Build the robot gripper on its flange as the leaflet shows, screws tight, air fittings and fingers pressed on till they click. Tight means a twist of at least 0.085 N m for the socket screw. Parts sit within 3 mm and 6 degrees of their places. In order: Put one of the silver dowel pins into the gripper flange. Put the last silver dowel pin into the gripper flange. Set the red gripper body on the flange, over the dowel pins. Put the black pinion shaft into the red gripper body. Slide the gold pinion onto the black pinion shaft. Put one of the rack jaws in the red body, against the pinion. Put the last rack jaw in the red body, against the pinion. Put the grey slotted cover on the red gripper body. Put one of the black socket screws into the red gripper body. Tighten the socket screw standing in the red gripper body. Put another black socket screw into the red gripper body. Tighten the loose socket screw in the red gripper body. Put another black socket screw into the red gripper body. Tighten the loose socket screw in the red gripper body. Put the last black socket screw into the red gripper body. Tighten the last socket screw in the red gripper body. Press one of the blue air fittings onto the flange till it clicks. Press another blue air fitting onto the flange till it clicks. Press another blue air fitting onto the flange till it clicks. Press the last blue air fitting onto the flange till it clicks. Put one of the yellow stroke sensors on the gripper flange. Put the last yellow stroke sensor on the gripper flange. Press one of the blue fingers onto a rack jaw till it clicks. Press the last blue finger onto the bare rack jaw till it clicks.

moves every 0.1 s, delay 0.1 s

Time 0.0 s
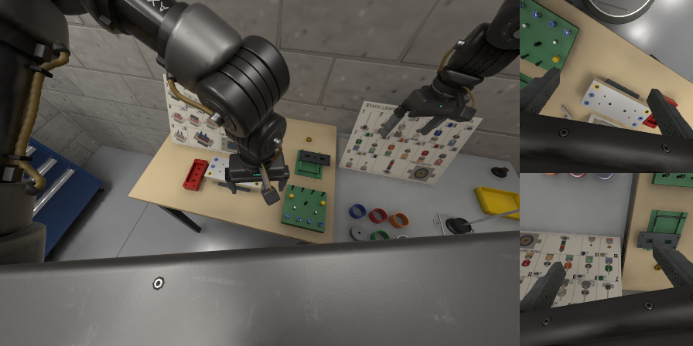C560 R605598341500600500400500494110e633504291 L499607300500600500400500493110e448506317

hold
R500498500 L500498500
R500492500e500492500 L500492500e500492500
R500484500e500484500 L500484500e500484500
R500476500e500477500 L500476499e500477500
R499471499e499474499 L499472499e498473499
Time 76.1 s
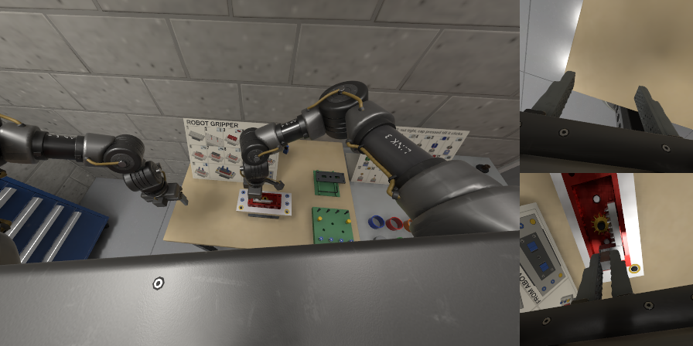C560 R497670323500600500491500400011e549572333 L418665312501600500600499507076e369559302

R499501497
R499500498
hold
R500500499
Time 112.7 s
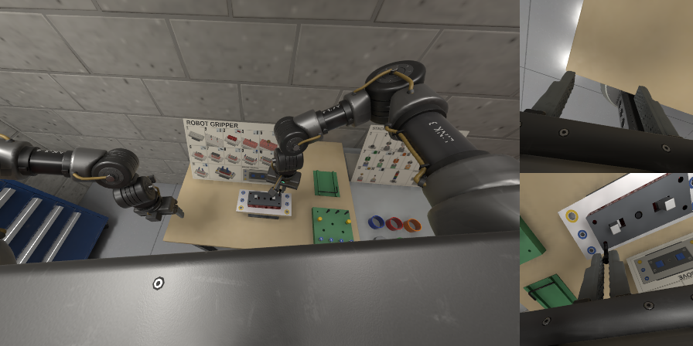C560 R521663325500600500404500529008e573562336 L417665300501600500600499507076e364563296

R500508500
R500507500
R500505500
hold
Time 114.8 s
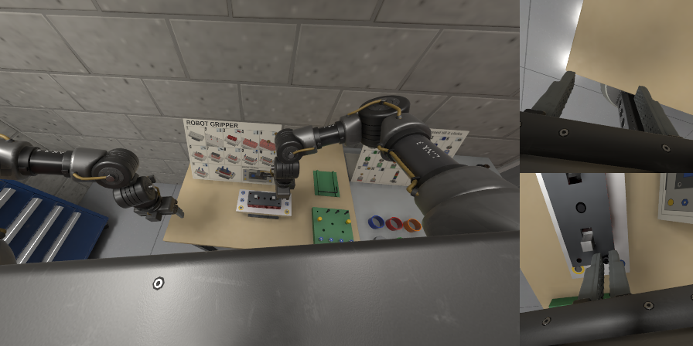C560 R521673325500600500510500599008e575579333 L417665300501600500600499507076e364563296

R500502500500559500500
R500502500500559500500e500503499
R500502500500561501500e499498501
R500502500500561500500
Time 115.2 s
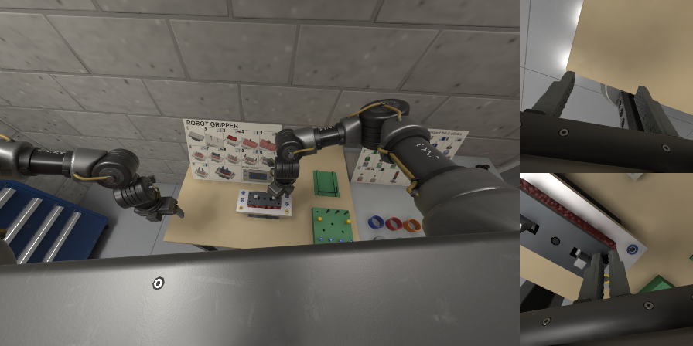C559 R521674325500600500585500553008e576580332 L417665300501600500600499507076e364564296

R500502500500560500500e499500500
R500502500500560500500e500501500
R500502500500560501500
R500502500500560501500e500500500
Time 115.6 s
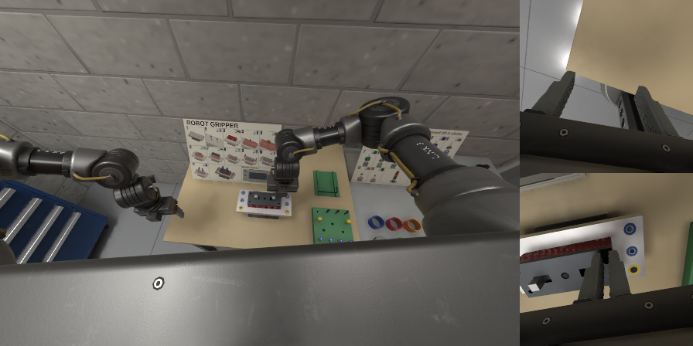C559 R521674325500600501597500476008e576580332 L417665300501600500600499507076e365563296

R500502500500560501500
R500502500500559500500e499501500
R500501500500560500500e498498501
R500501500500560500500
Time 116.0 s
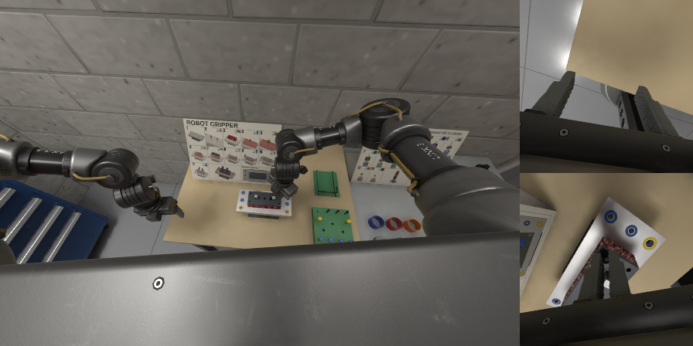C560 R521674325500600501550501413008e576579332 L417665300501600500600499507076e364563296

R500501500500560500500e499500500
R500501500500560501500e500500500
R500501500500559501500
R500501500500560501500e500500500
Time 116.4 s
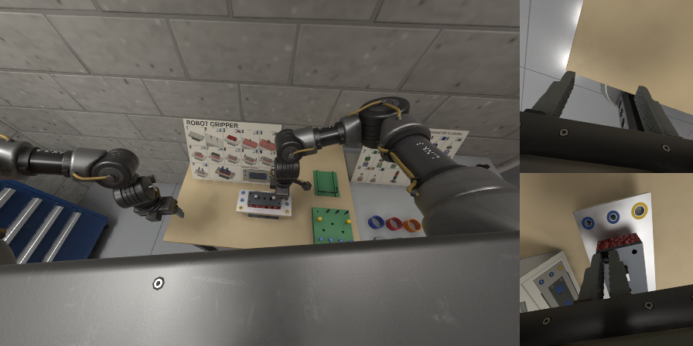C560 R521674325500600501471501404008e576580332 L417665300501600500600499507076e365563296

R500501500500560501500e499500500
R500501500500560501500
R500501500499557500500
R500501500499537500500
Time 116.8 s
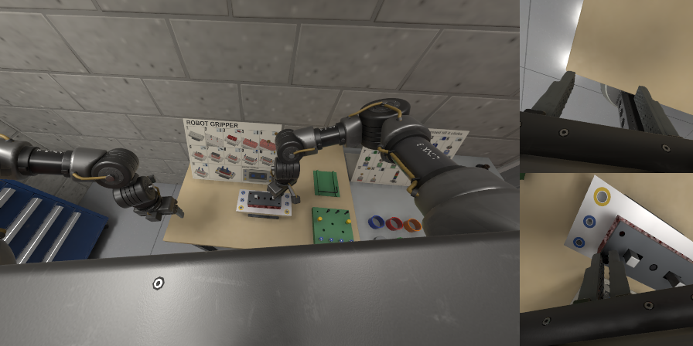C560 R521674325500600501411500454008e576581332 L417665300501600500600499507076e365563296

R500501500500516500500
hold
hold
R500501500500500500510
R500501500500500500506
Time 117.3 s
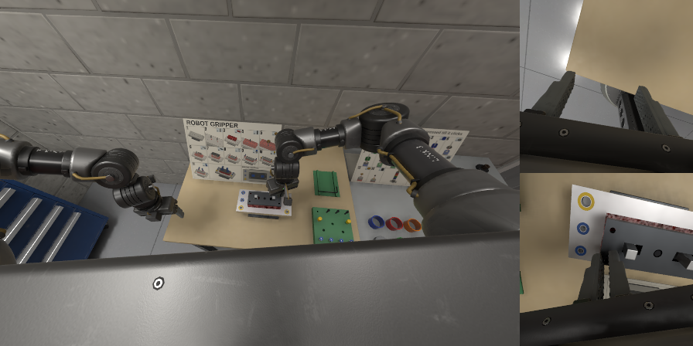C560 R521674325500600500406500467008e577582331 L417665300501600500600499507076e364563296

hold
hold
hold
hold
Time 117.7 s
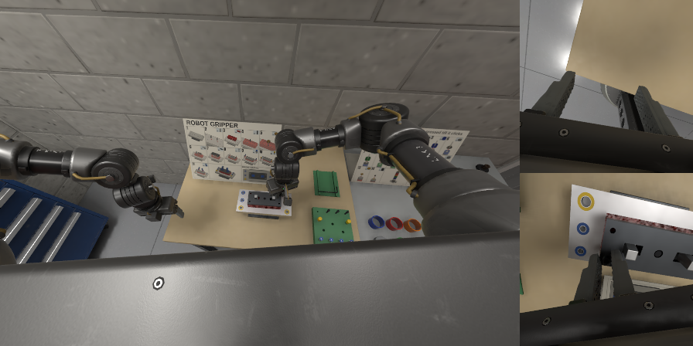C560 R521674325500600500406500467014e576582331 L417665300501600500600499507076e364563296

R500500500500496500500
R500500500500478500500e499494502
R500500500500457500500
R500500500500444500500
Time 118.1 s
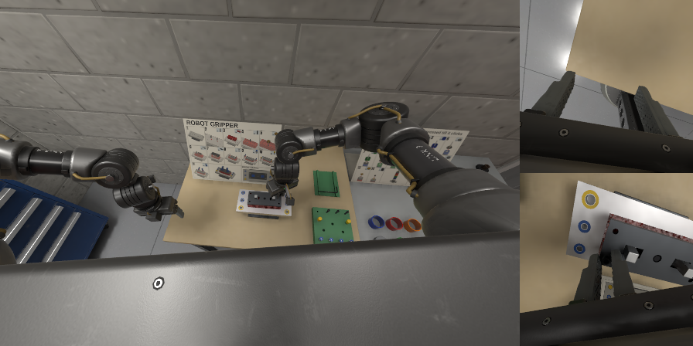C560 R521674325500600501418501443014e576581332 L417665300501600500600499507076e364563296

R500500500500441500500e495487505
R500500500500441500500
R500500500500440500500
R500500499500440500500
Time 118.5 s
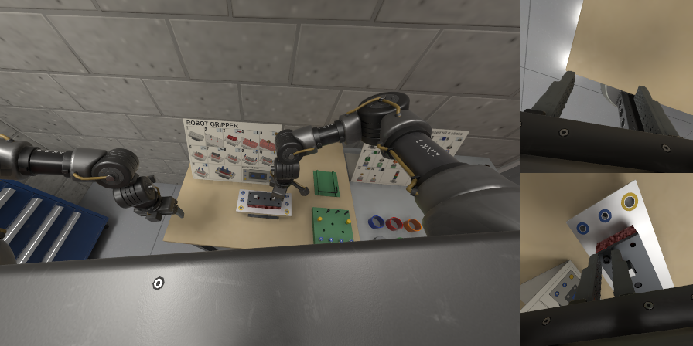C560 R521674325500600501475501403014e574577333 L417665300501600500600499507076e364563296

R500500500500441500500e492487504
R500500500500441499500
R500500500500441499500
R500500500500441500500
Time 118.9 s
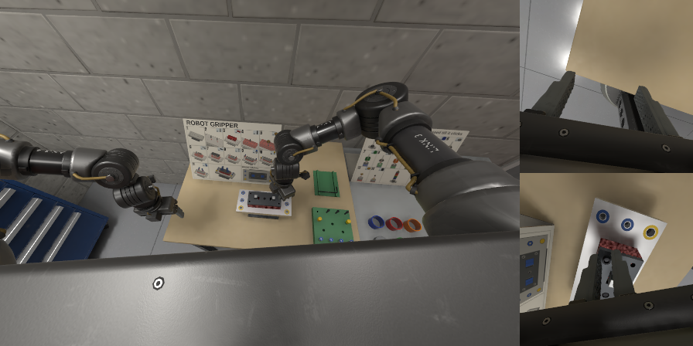C560 R521674325500600500561500421014e571572335 L417665300501600500600499507076e364563296

R500500500500442500500e492487503
R501500500500441500500
R500499500500440500500
R500500500500441500500e498496501
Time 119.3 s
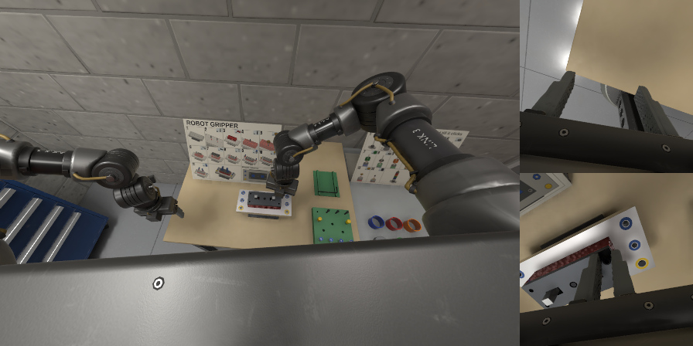C560 R521675325500600500599500489014e568567336 L417665300500600500600500507076e364564296

R500500500500441500500
R501500500500441500500e503501500
R500499500500440500500
R500500499500441500500e502501500
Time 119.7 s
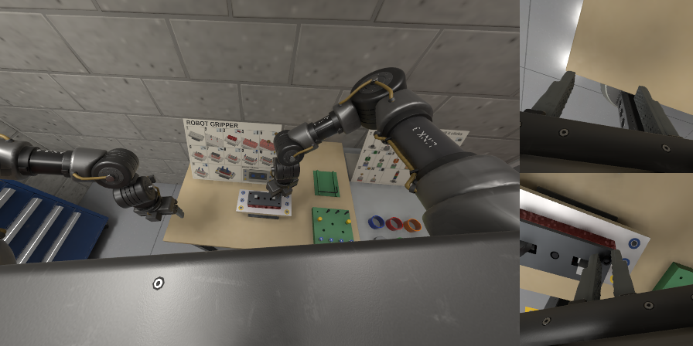C560 R521674325500600500577500564014e568566336 L417665300501600500600499507076e364563296

R500500500500440500500e501500500
R500500500500441500500
R500500500500441500500e501500500
R500500500500441500500e502501500
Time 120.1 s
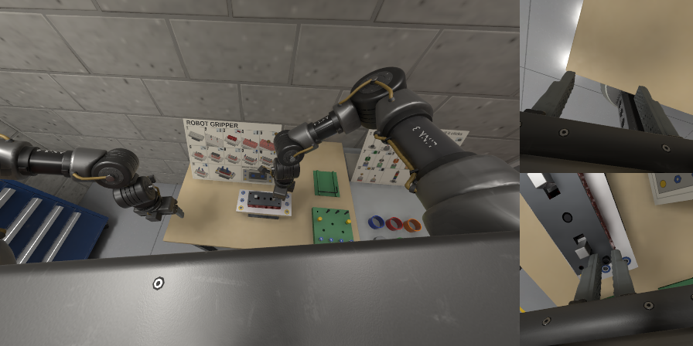C560 R521674325500600500507500600014e567566336 L417665300501600500600499507076e364563296

R500500500500441500500e503505499
R501500500501441500500
R500500499500444500500e500503499
R500500500500463500500
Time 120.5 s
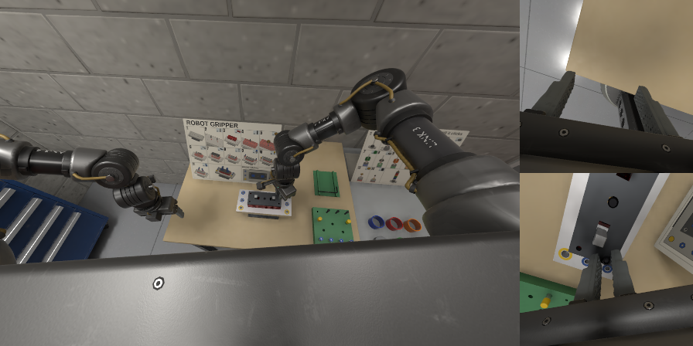C560 R521674325500600501441499581014e568566336 L417665300501600500600499507076e364563296

R500500500500484500500
hold
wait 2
R500500500500500500486
hold
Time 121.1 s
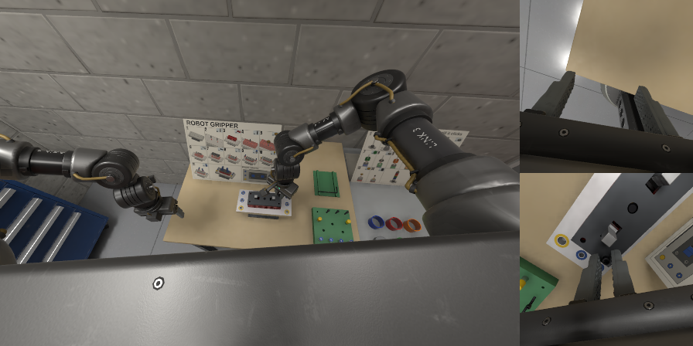C560 R521675325500600500424499565014e568567336 L417665300501600500600499507076e365564296

hold
hold
hold
hold
R500500500500513500500
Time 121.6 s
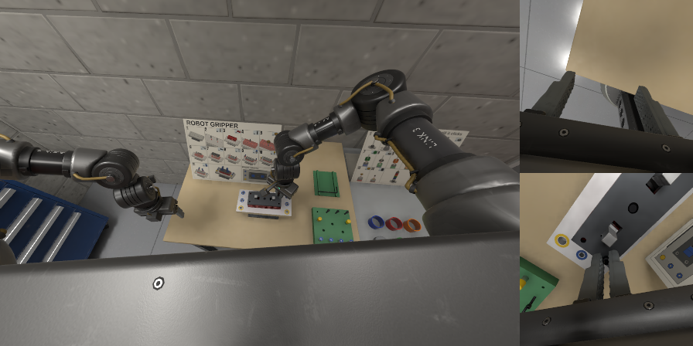C560 R521675325500600500424500565008e568567336 L417665300501600500600499507076e364564296

R500500500500534500500
R500500500500551500500
R500500500500558500500
R500500500500560500500
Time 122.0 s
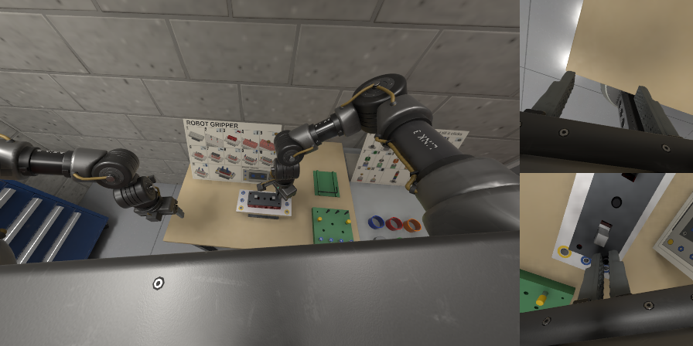C560 R521675325500600500462500593008e571571335 L417665300501600500600499507076e364564296

R500500500500561500500
R500500500500559501500
R500500500500559501500
R500500500500559500500
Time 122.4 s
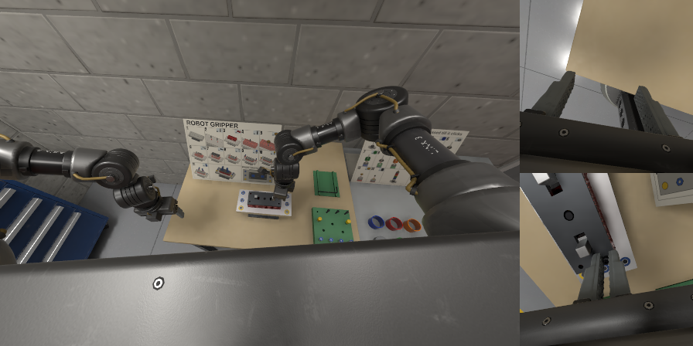C560 R521675325500600500541500591008e574576333 L417665300501600500600499507076e365564296

R500500500500560500500
R500500500500560500500
R500500500500560500500e502506498
R500500500500559500500e499498501
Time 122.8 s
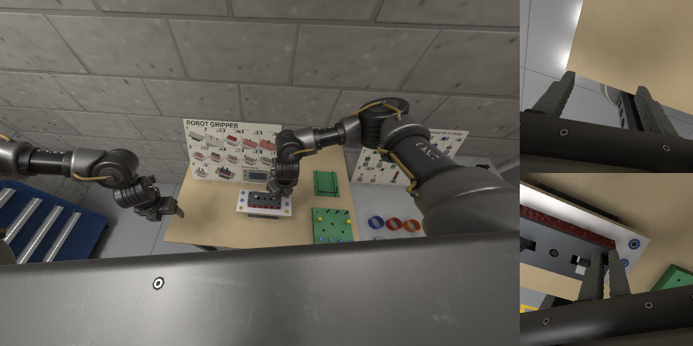C560 R521675325500600500594500533008e576581332 L417665300501600500600499507076e365564296

R500499500500560500500
R500499500500560500500e499498501
R500499500500560500500e499498501
R500499500500560500500
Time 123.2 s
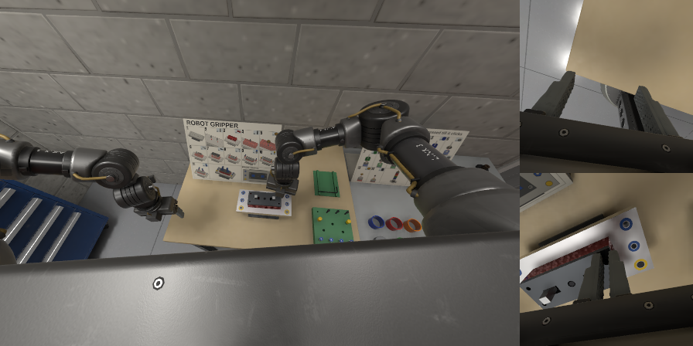C560 R521674325500600500589500454008e576580332 L417665300501600500600499507076e364563296

R500499500500559500500e499497501
R500499500500560500500
R500499500500560500500e499498501
R500499500500560500500e500498501
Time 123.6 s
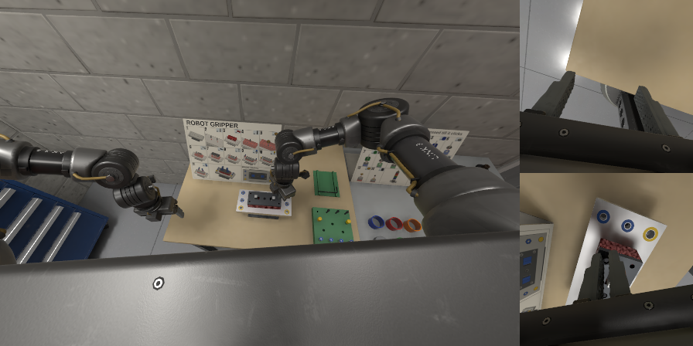C560 R521675325500600500528500404008e576581332 L417665300501600500600499507076e364564296

R500499500500560500500
R500499500500560500500e499499500
R500499500500559500500e500499500
R500499500501560500500
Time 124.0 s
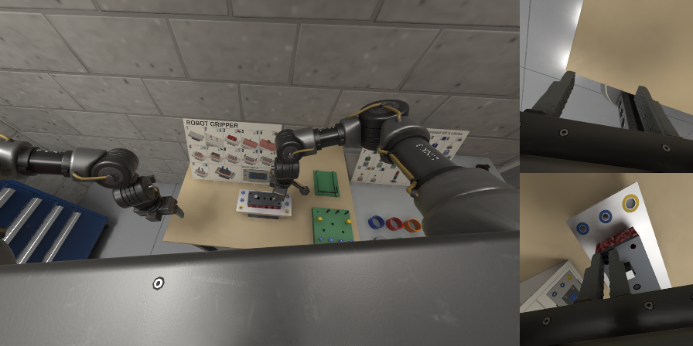C560 R521675325500600500450500414008e575580332 L417665300501600500600499507076e364563296

R500499500501560500500e504508497
R500499500500547501500
R500499500500526501500
hold
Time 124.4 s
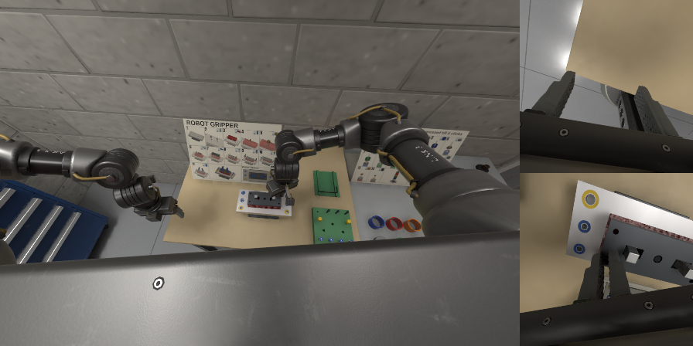C560 R521675325500600500406500467008e577583331 L417665300501600500600499507076e364563296

hold
hold
R500499500500500500510
R500499500500500500506
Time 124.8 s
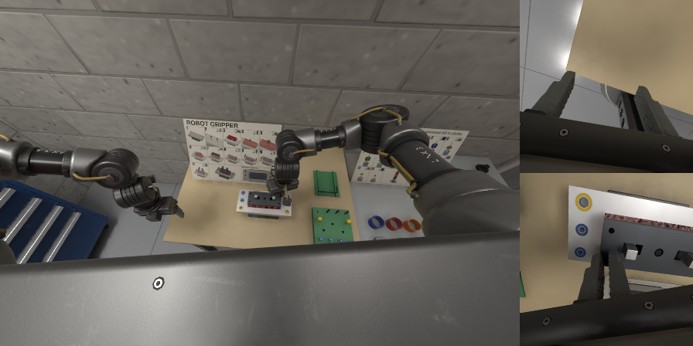C560 R521675325500600500405500470008e577583331 L417665300501600500600499507076e364563296

hold
hold
hold
hold
R500500499500488500500
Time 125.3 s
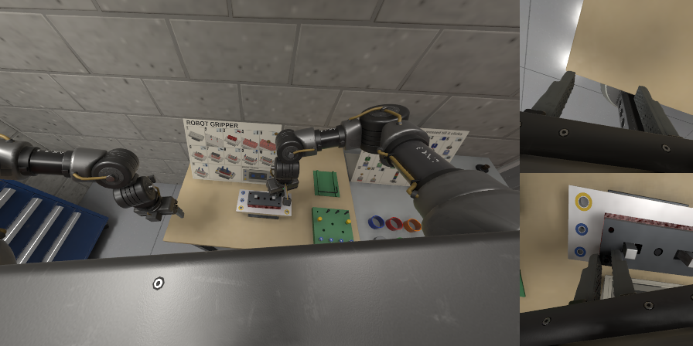C560 R521674325500600500405500470014e577583331 L417665300501600500600499507076e364563296

R500500499500466500500
R500500500500449500500e495488505
R500500500500442499500
R500499500500441499500
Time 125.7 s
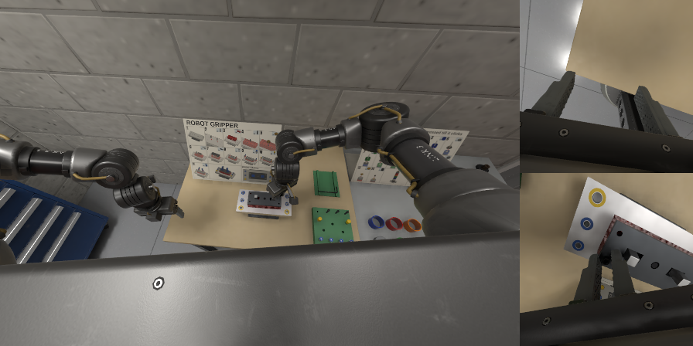C560 R521674325500600500429500430014e575579332 L417665300501600500600499507076e364563296

R500499500500441500500
R500500500500441500500e495487504
R501500500500441500500
R500500500500441500500
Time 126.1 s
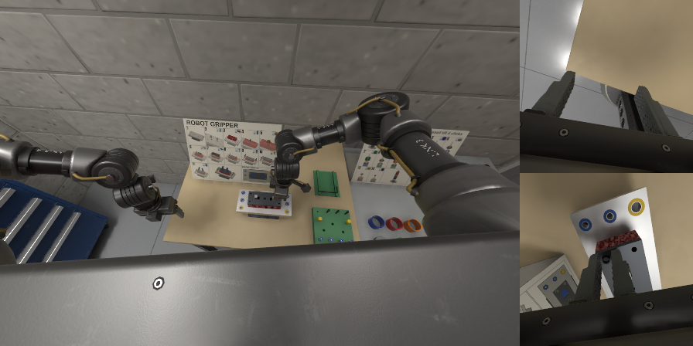C560 R521675325500600500502500400014e573575334 L417665300501600500600499507076e364563296

R500500500500441500500
R499499500500441500500e491486504
R500500500500441500500
R500500500500440500500
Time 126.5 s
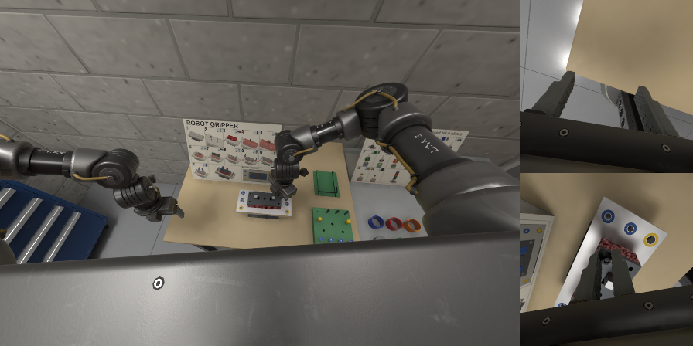C560 R521675325500600500573500431014e570570335 L417665300500600500600500507076e364564296

R500500499500440500500
R500499500500441500500
R501499500500441500500e497495501
R500500500500441500500
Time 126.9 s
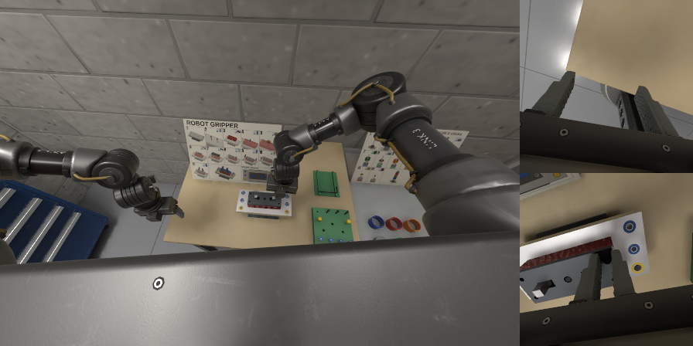C560 R521675325500600500600500496014e568567336 L417665300501600500600499507076e364564296

R500500500500441500500e501501500
R500500500501440500500
R501500500500441500500e503501500
R500500500500440500500e500500500
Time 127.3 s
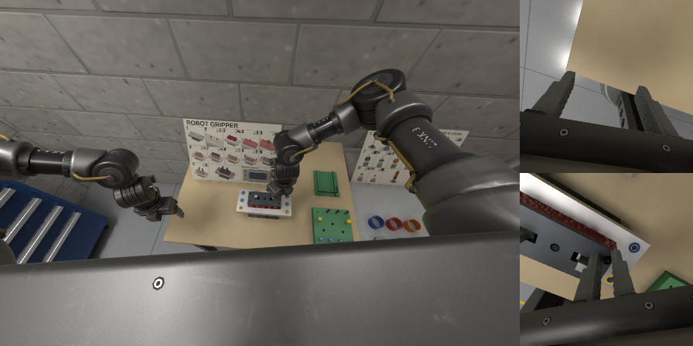C560 R521674325500600500565500576014e567566336 L417665300501600500600499507076e364563296

R500500500500442500500e501500500
R500500500500441500500e500500500
R500500500500441500500
R500500499500441500500e502501500
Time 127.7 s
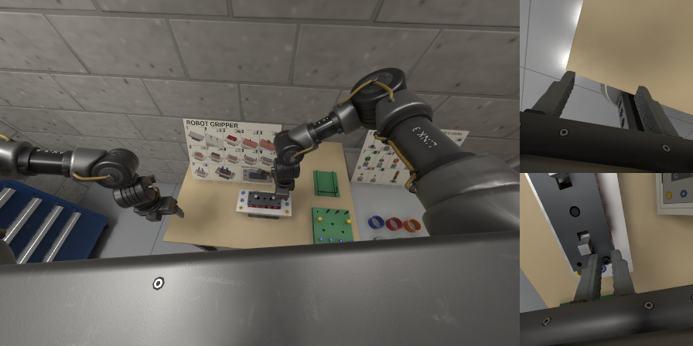C560 R521674325500600500491500600014e567566336 L417665300501600500600499507076e364563296

R500499500500440500500
R500500500500452500500e502501500
R501500500500474500500
R500500499500492500500
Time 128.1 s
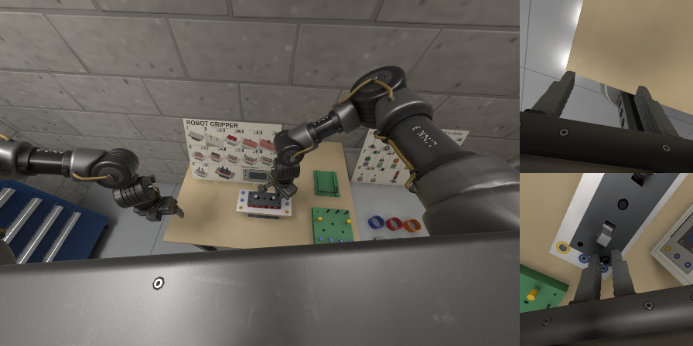C560 R521674325500600500431500573014e567565336 L417665300501600500600499507076e364563296

hold
R500500500
R500500500500500500486
hold
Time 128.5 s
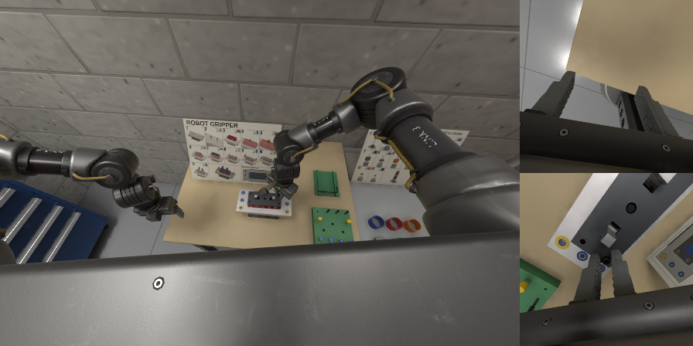C560 R521674325500600500426500567014e567566336 L417665300501600500600499507076e364563296

hold
hold
R500500500500504500500
R500500500500523500500
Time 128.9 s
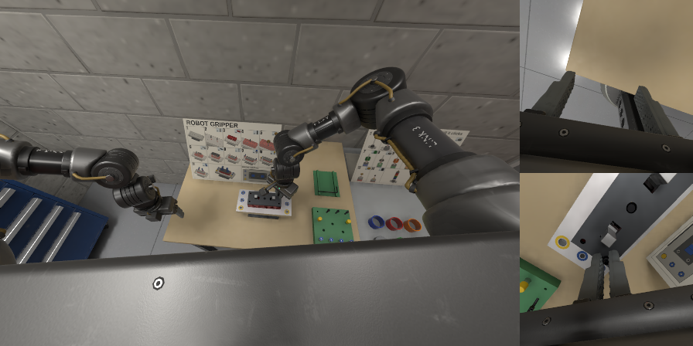C560 R521674325500600500426500567008e567566336 L417665300501600500600499507076e364563296

R500500500500543500500
R500500500500556500500
R500500500500559500500
R500500500500559500500
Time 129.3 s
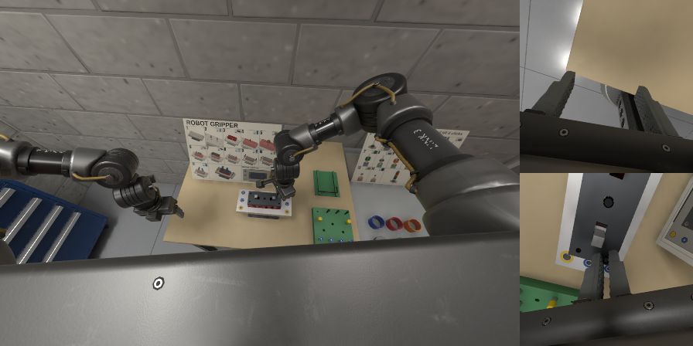C560 R521674324500600500475500597008e570570335 L417665300501600500600499507076e364563296

R500500500500559500500
R500500500500559500500
R500500500501559501500
R500500500501559501500
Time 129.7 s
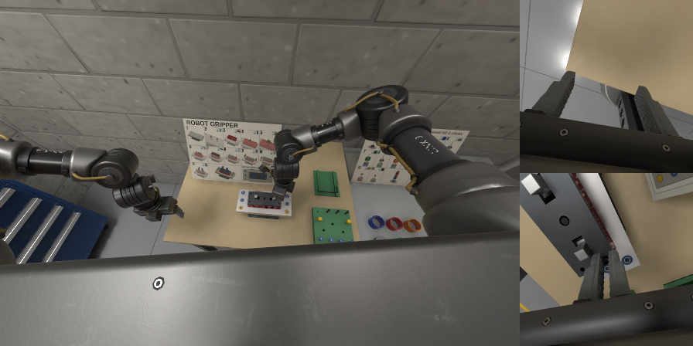C560 R521674325500600500552500585008e574576333 L417665300501600500600499507076e364563296

R500500500500559500500e505510496
R500500499499559500500
R500500499500560500500
R500500499500560500500e501501500
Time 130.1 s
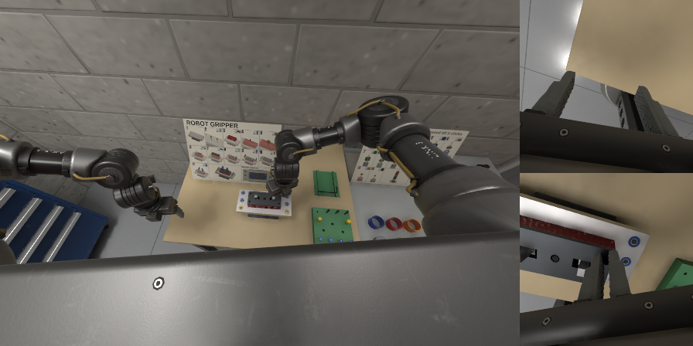C560 R521675325500600500598500522008e576581332 L417665300501600500600499507076e364564296

R500500499500559500500
R500500499500559500500e500500500
R500499499500560501500e500499500
R499499499500559501500
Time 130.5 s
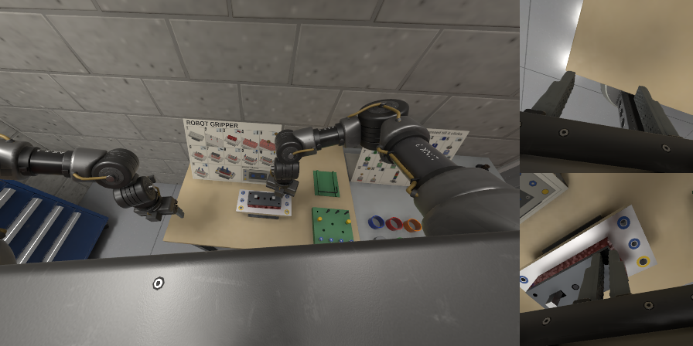C560 R521675325500600500583500445008e576580332 L417665300501600500600499507076e364564296

R499499499500560501500e500498501
R499499500500559500500e499498501
R499499500500559500500
R499499500500559500500e500498501
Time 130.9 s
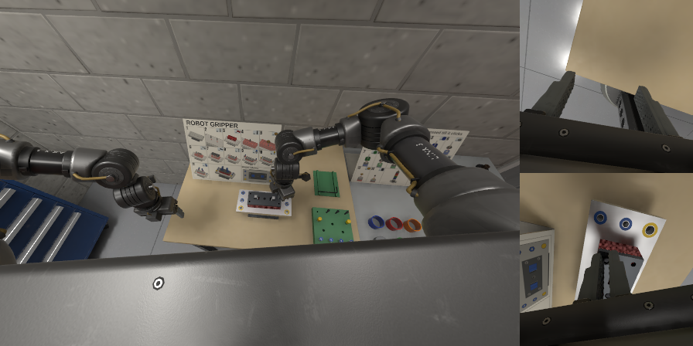C560 R521675325500600501518500402008e575581332 L417665300500600500600500507076e364564296

R499499500500559501500
R499499500500559501500e501499500
R499499500500559501500e500497501
R499499500500559501500
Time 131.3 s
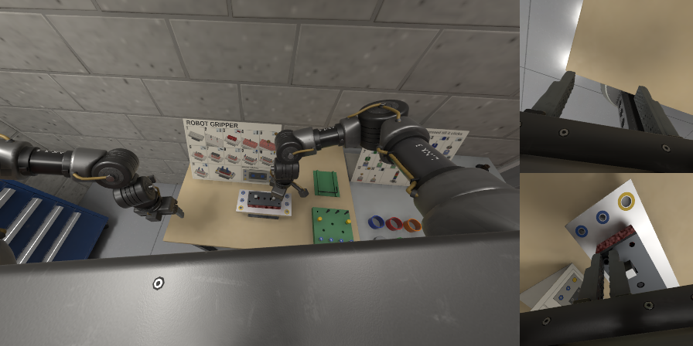C560 R521675325500600500441500419008e575580332 L417665300500600500600500507076e364564296

R499499500500555501500
R499499500500537500500
hold
hold
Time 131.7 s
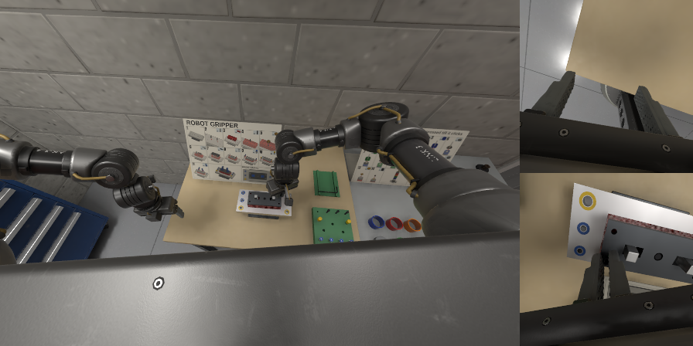C560 R521674324500600500405500468008e576583331 L417665300500600500600500507076e364563296

hold
R500499500500500501510
R500499500500500501506
hold
